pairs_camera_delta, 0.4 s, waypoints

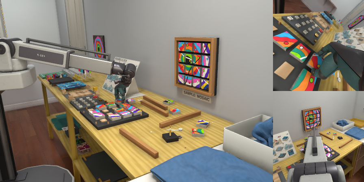R -104 58 1479, 4 96 27, -55 -21 81, 47, tips 15 17 122, 23 80 124, 6 78 123, -8 28 64, -17 31 56. Base. Camera 1289, -4 -96 -26

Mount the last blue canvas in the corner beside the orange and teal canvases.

position x=+1 y=+7 z=+1 grip=-15 thumb thumb_x=+0 thumb_y=+20 thumb_z=-5 index index_x=+0 index_y=-3 index_z=+0 middle middle_x=+0 middle_y=-17 middle_z=-5 ring ring_x=+0 ring_y=+0 ring_z=-1 little little_x=+0 little_y=+0 little_z=+1 | base forward=+0 left=+0 turn_left=+0.0
